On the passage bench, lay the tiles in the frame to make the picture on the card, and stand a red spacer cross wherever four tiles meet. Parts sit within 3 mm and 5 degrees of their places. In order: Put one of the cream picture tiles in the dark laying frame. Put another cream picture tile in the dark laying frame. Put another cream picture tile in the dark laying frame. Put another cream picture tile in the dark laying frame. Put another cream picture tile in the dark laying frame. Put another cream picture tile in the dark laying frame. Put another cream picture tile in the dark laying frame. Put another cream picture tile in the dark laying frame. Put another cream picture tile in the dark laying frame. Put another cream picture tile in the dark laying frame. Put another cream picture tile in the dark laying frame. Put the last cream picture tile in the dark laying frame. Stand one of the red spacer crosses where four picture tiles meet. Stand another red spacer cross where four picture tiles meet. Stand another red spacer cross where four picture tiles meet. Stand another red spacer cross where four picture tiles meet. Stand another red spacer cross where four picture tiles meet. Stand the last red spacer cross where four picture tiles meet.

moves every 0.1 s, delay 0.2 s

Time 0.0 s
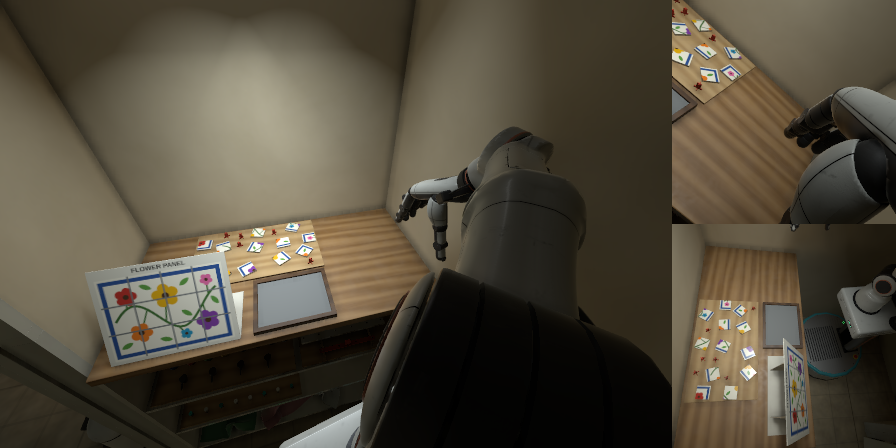C538 R550605378500600500461500592136t521485675i530648677m506649678r482650673l460647646e513532263

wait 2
Ri501500500m501500500r500485502l500497502
Ri503500500m502500500r501441491l502469509
Rm503500500r502417458l509424494
Ri502501500r503433425l510415454
Rr502471437l506449436
Ri501500500l501488453
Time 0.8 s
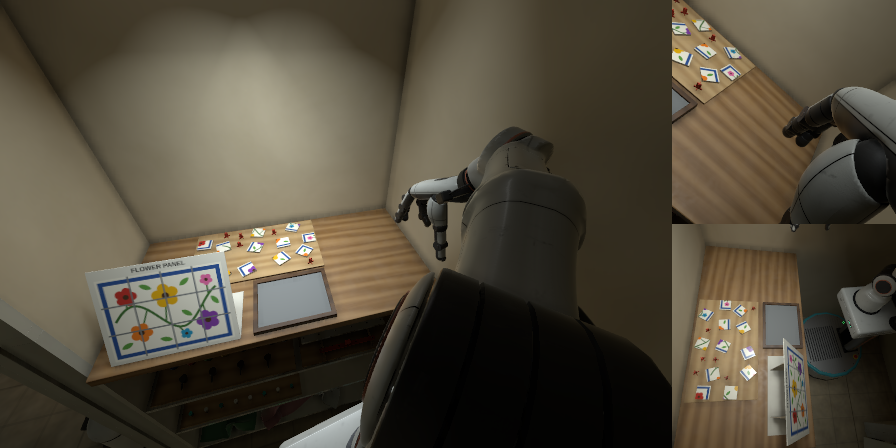C538 R550605378500600500461500592136t521485675i533649677m509649678r484561627l468567636e513532263

Rr501500493l500502483
Rr501500497l501499495
Rl501500497 B501503500
Rl501500497 B504511500
B509521500
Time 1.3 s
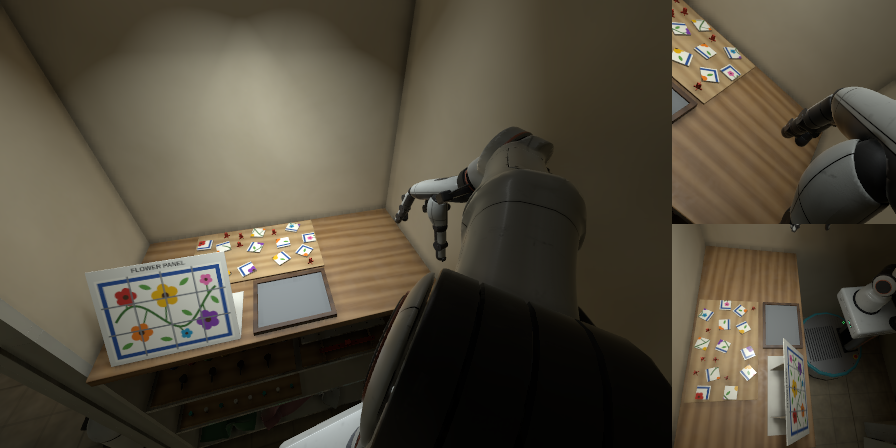C538 R550605378500600500461500592136t521484675i534647678m509649678r486557594l470554588e513532263

Rl500501498 B514531500
B517540500
B520549500
B522554500
B524557500
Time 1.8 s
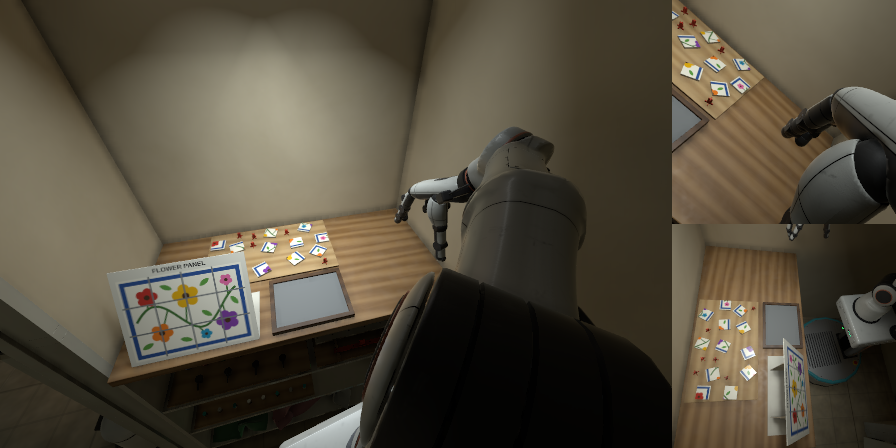C538 R550605378499600500461500592136t521484675i534647678m509649678r486557594l470555585e513532263

B524558500
R500500500 B524559500
B524557499
B523553499
B520547500
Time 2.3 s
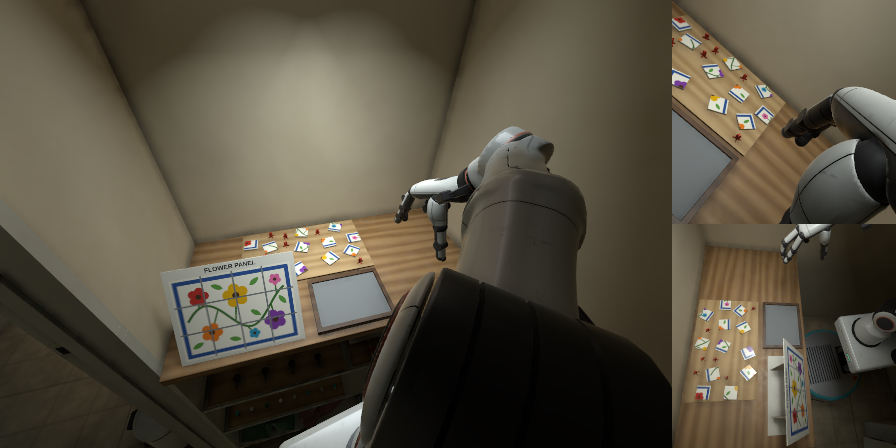C538 R550605378500600500461500592136t521484675i534647678m509649678r486557594l470555585e514532263

B516540500
B512531500
B509521500
B504510500
hold
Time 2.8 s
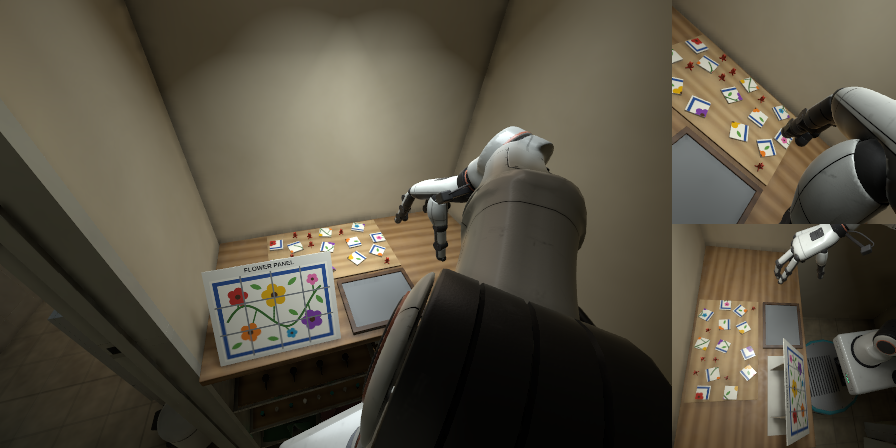C538 R550605378500600500461500592136t521484675i534647678m509649678r486557594l470555585e514532263

hold
hold
hold
hold
R500503500
R500509500e500509500
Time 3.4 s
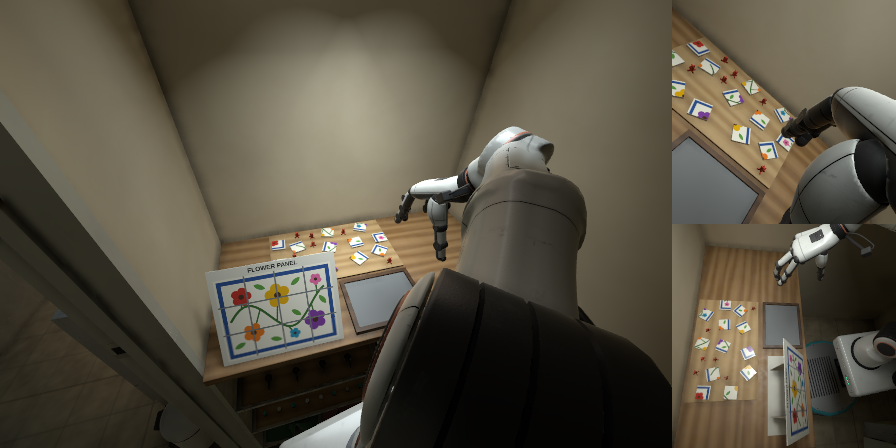C538 R550605378500600500461500592136t521484675i534647678m509649678r486557594l470555585e513532263

R500517500e500518500
R500523499e500522500
R500525500e500521500
R499523500e500521500
R499520500e500521500
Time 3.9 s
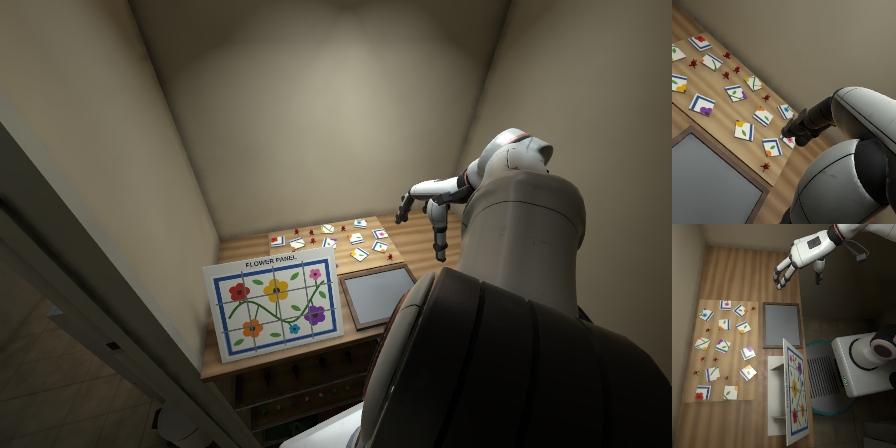C538 R550607378500600500461500592136t521484675i534647678m509649678r486557594l470555585e514534263

R500520499e500521499
R500519499e500521500
R500514500e500521499
R500506500e500513500
hold
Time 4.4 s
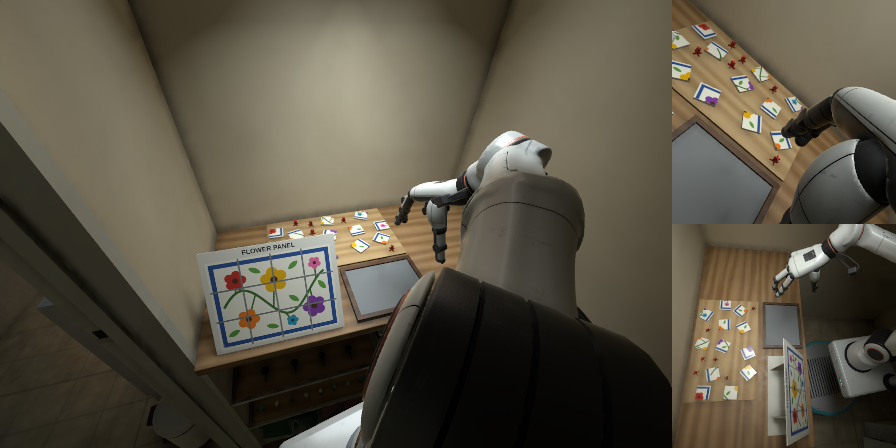C538 R550607378500600500461500592136t521484675i534647678m509649678r486557594l470555585e513534263

hold
hold
hold
R494497509500498500500t500502501i500498501m500498500
R487494520500497500500t500507501i500492500m500492500
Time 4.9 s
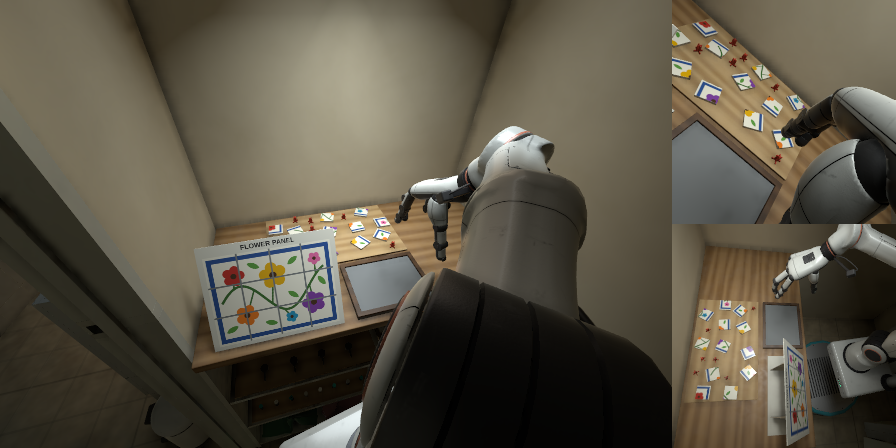C538 R550605378500600500461500592136t521484675i534647678m509649678r486557594l470555585e513532263

R479496533500496500500t500513501i500489500m500488500
R473499541500494500500t500514501i500490499m500488500
R468504548501493500500i500490500m500488500
R466509551502492500500i500488500m500488500
R467516549502492501500t500500498i500487500m500488500
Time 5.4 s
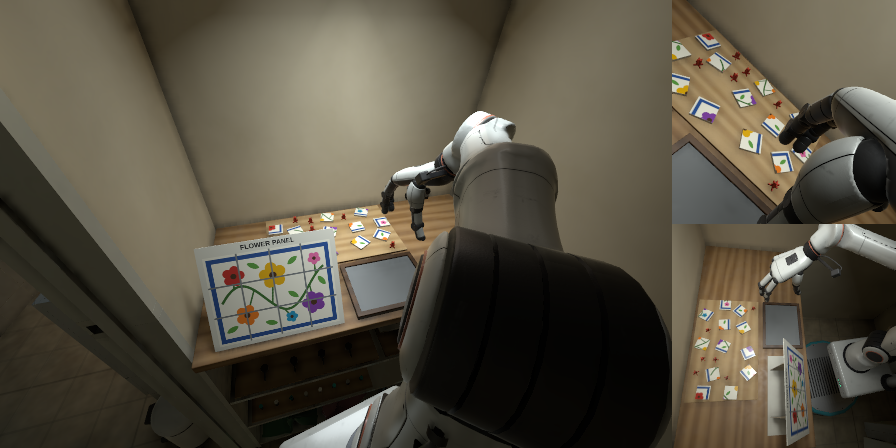C538 R538604397500600499452502588111t521500679i534632678m509633678r486557594l470555585e521532275

R468523548502492501500t500501498i500488500m500488500
R472534543502492501500t500508499i500488500m500488500
R477542536502493501500t500511500i500488500m500488500
R482550527502493501500t500512500i500488500m500488500
R488553518503492501500t500512500i500489500m500488500
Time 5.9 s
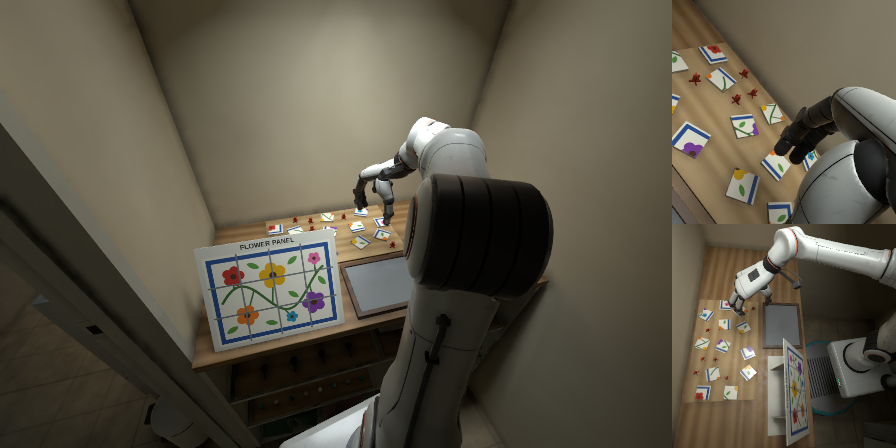C538 R522620421501600498440502580082t522508677i534611678m509613678r486557594l470555585e526536300

R493549510503493501500t500511500i500495500m500495500
R497539504502495501500t500511500i500497500m500495500
R500526500502497500500t500511500
R501517499502498500500t499500500m500499500
R501508499t500503499i500497499m500497499r499501498l501500498
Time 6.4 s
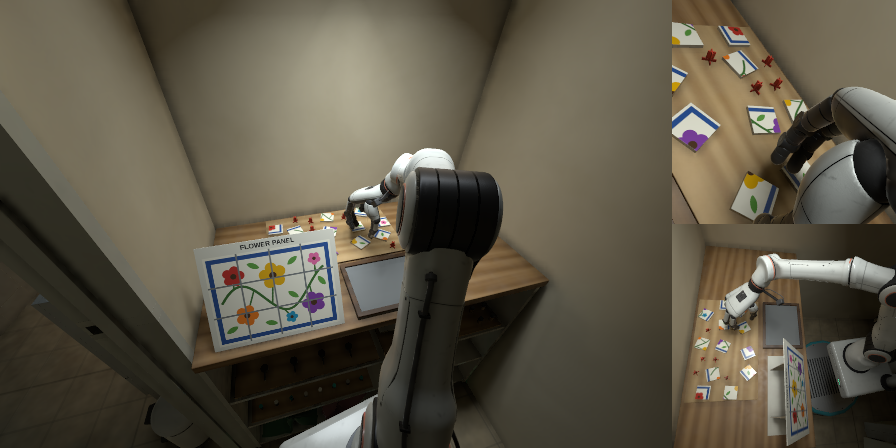C538 R518643427500600499431501572053t522527677i533601678m509601678r486557594l470555585e527541312

Rt500502500i500499500m500499500r499500500l501500500
R500499499500499500500t500505500
Rt500505500i500501500r500500501l500500501
R500499499500500500500i500499500m500499500r500500499l500500499
R500500499t500502500i500501500m501500500r500501500l500500499
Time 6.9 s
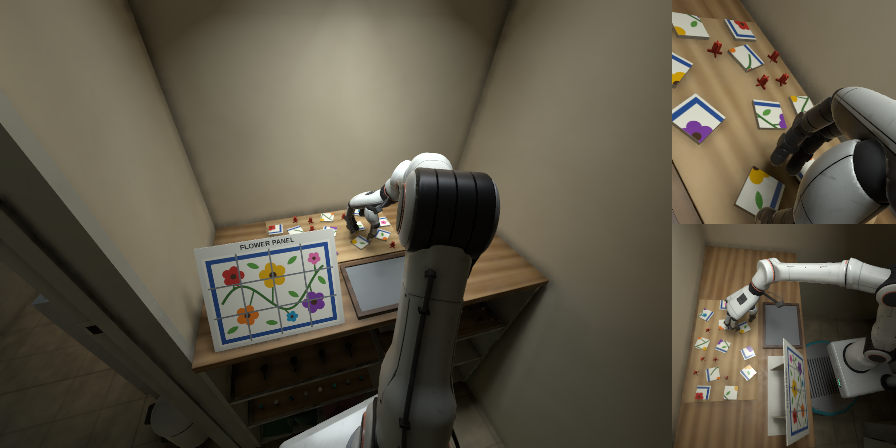C538 R518646427500600500429500571047t521531676i534599678m509600678r486557594l470555585e528542313

R499508501m500501500l501500500
R498516503m500501500r500500501
R499517503500499500500
R500511501
R500505499
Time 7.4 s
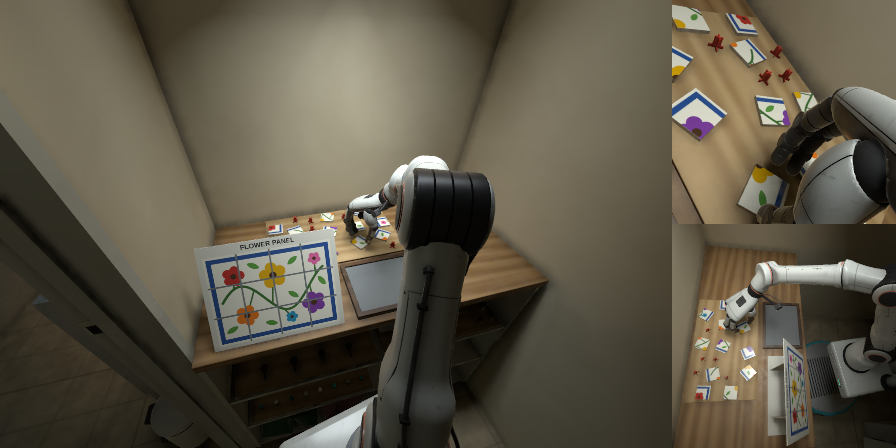C538 R518651428500600499429501571046t522533676i534600678m509600678r486557594l470555585e528544316

R500503498
R500501499
hold
R500499499
Rt500505500i500495500m500494500
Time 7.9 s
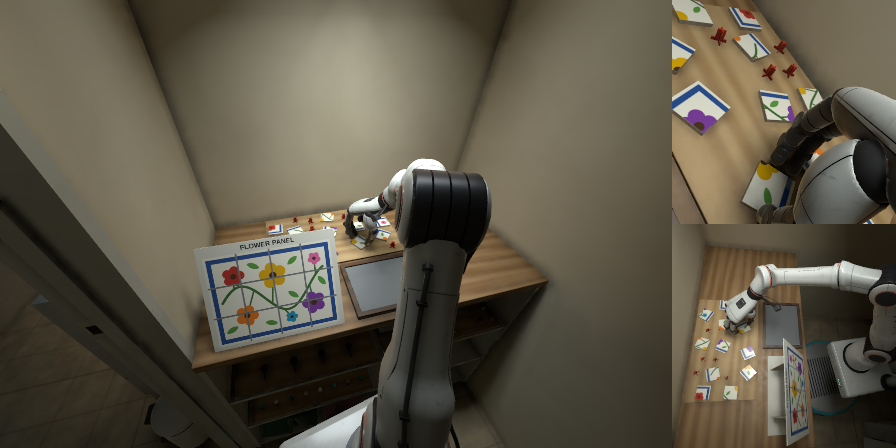C538 R518653429500600500429500570046t522533676i534600678m509600678r486557594l470555585e528544317

Rt500511500i500489500m500489500
Rt500511500i500488500m500488500
Rt500502500i500499500m500499500r500500499
Rt500506498i500502499m500498498r500501497l500501497
Rt501510497i499501499m500497497r500500496l501500496
R500497499r500500496l501501496
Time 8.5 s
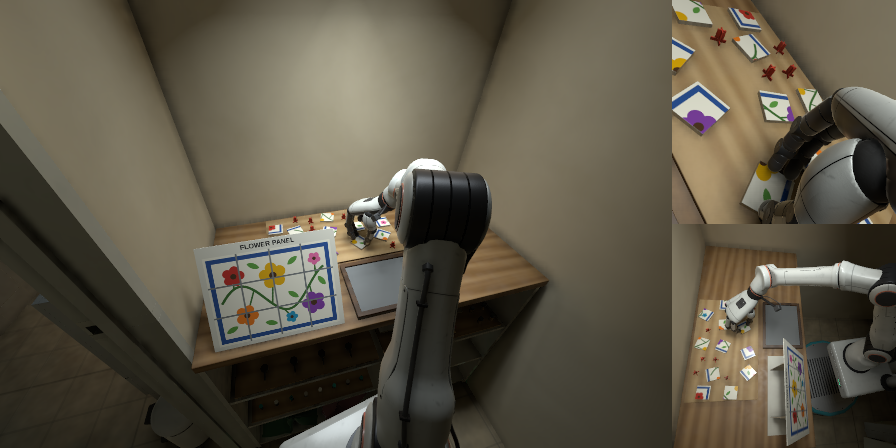C538 R518653429500600500429500570034t521538677i534592678m509594679r486557593l470556584e528544317

R500491499r500500496l501501496
R500490499r500500496l501501496
R500494499r500501496l500501497
R500498499r500501496l500501497
hold
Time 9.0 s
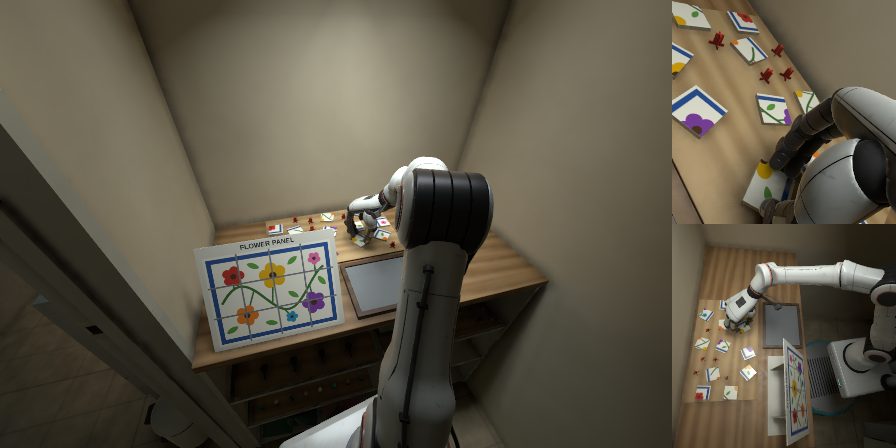C538 R518651429500600500429500571033t522540676i533593677m509596678r486557586l470557577e528543316

Rr500501496l500501497
hold
hold
R500498498r499502498l500501498
hold
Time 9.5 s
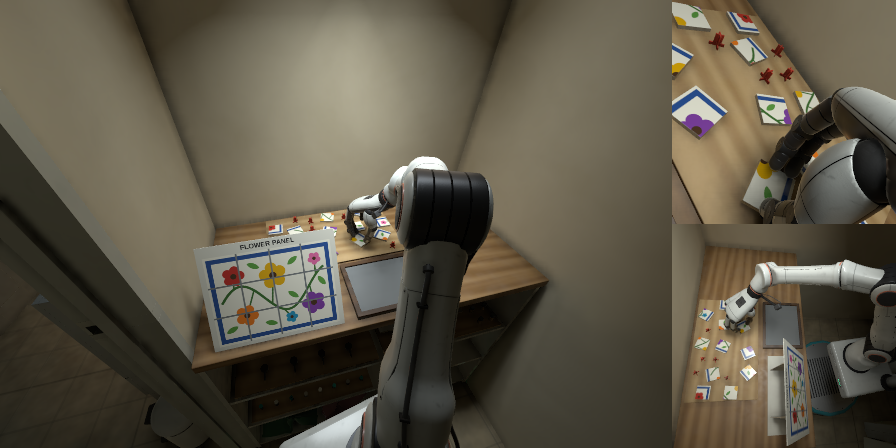C538 R518651429500600500429500570033t522540676i533593677m509596678r486559581l469559573e528544316

hold
hold
R502494496500495500500
R505489492500490500500
R511488485500485500500
R515490478500480500500
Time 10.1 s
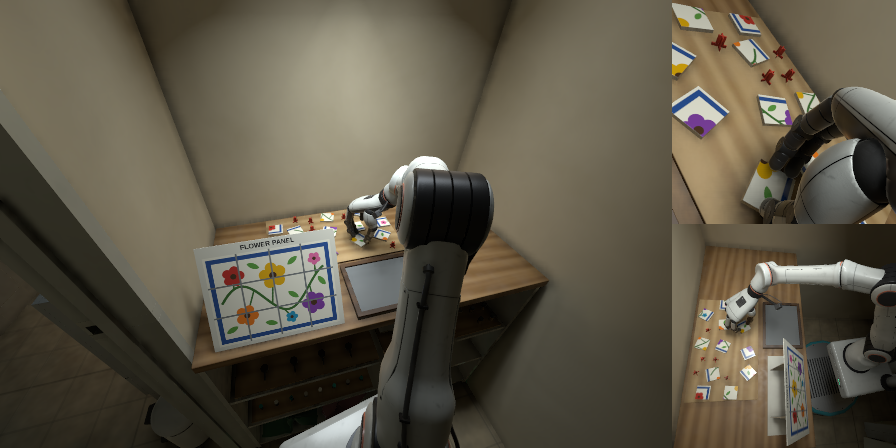C538 R518649427500600500426500567033t522540676i533593677m509596678r486560580l469560572e529543316

R518493474500477501500
R520495472499475501500
R521497471498474500500
R520498471498474499500
R519499472498474500500
